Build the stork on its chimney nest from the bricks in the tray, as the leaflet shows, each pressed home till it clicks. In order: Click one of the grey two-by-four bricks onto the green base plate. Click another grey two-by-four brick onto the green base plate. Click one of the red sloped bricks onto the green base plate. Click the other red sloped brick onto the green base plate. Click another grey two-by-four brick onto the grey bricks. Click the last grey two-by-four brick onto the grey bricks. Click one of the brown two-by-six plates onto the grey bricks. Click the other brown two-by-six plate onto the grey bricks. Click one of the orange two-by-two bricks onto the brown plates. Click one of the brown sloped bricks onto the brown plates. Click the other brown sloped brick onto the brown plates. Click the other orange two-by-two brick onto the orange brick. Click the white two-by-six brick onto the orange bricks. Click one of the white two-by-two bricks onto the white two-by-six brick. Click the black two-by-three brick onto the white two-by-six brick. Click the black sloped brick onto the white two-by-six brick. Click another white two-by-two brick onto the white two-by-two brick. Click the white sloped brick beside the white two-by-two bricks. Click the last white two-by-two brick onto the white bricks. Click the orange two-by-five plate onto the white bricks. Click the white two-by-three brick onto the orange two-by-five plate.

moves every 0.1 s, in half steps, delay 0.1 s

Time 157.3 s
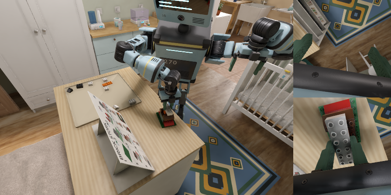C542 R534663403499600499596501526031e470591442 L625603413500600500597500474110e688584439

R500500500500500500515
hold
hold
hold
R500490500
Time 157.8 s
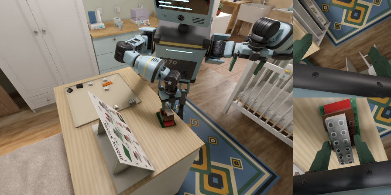C542 R534663403499600499596501526046e470591442 L625603413500600500597500474110e688584439

R500464500
R488446509
R457450529
R428468546e429476544
R411488554e416486555
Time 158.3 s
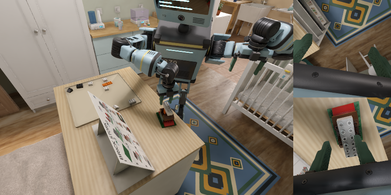C542 R528653406499600499597501526046e465587445 L626603413500600500597500474110e688584439

R407502558e414496562
R407508560502500499500e416504568
R407506560e416506578
R405506561e424508582
R405506561
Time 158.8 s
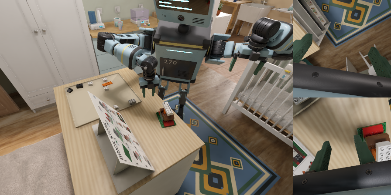C542 R503653422500600499597500526046e442586463 L625603413500600500597500474110e688584439

R405508561
R405506559
R405508561e449522602
R407510560e458524605
R407510558e467528606
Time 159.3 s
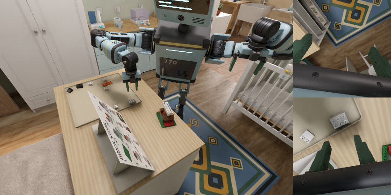C542 R477655438500600500597500526046e424591490 L625603413500600500597500474110e689584439

R405512561503502501500e474534612
R407512560e484536611
R407514560e494538609
R407514558
R407516560
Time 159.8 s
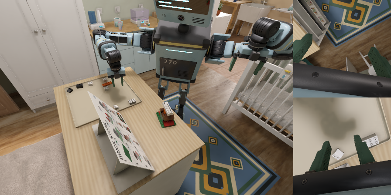C542 R451658453500600500597500526046e417600520 L625603413500600500597500474110e688584439

R409518560
R407518560
R407518560e525534572
R408518558e524532564
R408518558500502500500e523528551
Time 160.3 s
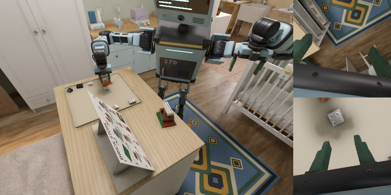C542 R426663469500600501597500525046e422609545 L625603413500600500597500474110e688584439

R407520560
R409522560
R408520558
R408518558e512508521
R419522552e510512515
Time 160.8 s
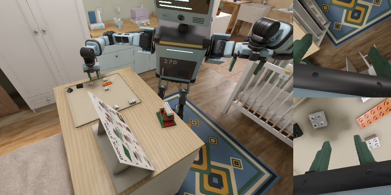C542 R401668484500600501597500525046e427614556 L625603413500600500597500474110e689584440

R440530540
R463530522
R484518508
R496504501
hold
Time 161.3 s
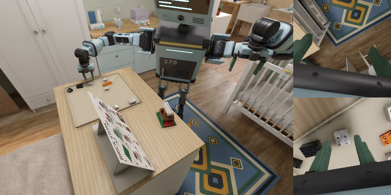C542 R389674492500600501597500525046e428615558 L625603413500600500597500474110e688584439

hold
R503514490
R503528484
R501536487
R500538496
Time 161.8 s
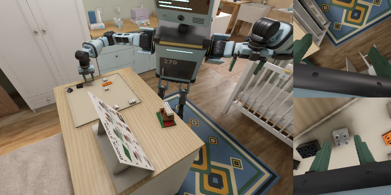C542 R389678490500600501597500525046e427615557 L625603413500600500597500474110e688584439

R500532500
R498520501
R500510500
hold
hold
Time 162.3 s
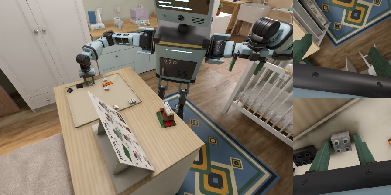C542 R389684489500600501597500525046e426614556 L625603413500600500597500474110e688584439

hold
R500500500500498500460
R500500500500498500460
R500500500500500500464
hold
R500484500
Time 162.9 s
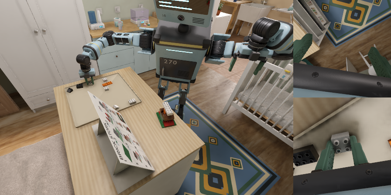C542 R389684489500600501597500525031e427614556 L625603413500600500597500474110e688584439

R500456500e505508507
R514436493
R538432477
R561442464
R581458453
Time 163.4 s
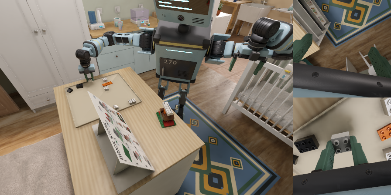C542 R393672487499600501597501525031e427615557 L625603413500600500597500474110e688584439

R589472447e490498478
R590476445
R590476445
R592478449
R593474446
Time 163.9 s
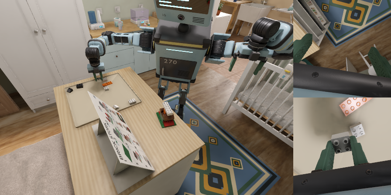C542 R417663474499600501597501525031e424612551 L625603413500600500597500474110e689584440

R592474444
R592478444499498498500
R593480446
R591480447
R592480444
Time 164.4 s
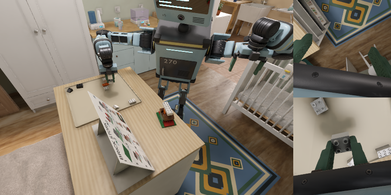C542 R442657460499600501597501526031e419605534 L625603413500600500597500474110e689584440

R592480444
R593482446e504456396 Le500502500
R595484445e514452390
R593484446e523454391
R592486444
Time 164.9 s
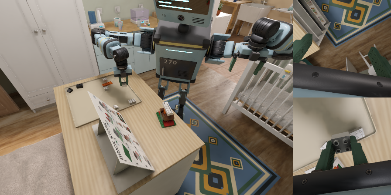C542 R468652446499600501597501526031e419594506 L625603413500600500597500474110e688584439

R593488446
R593492446
R593492446
R595492445e564476403
R595492445e571476409
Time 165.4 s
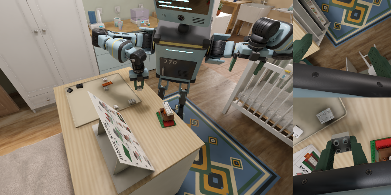C542 R493649432499600501597500526031e431586477 L625603413500600500597500474110e688584439

R593492446e572480420
R593492446
R593494446
R591494447
R579500453
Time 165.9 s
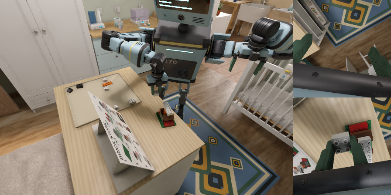C542 R519647418499600501597500526031e452581455 L625603413500600500597500474110e689584440

R558512467e557504464
R533520481
R512514491
R501508497
hold
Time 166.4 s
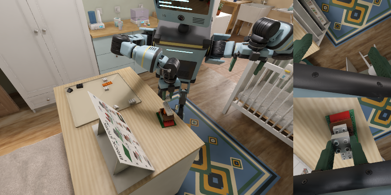C542 R533650410500600500597500526031e465583446 L625603413500600500597500474110e688584440

hold
R500502500
hold
hold
hold
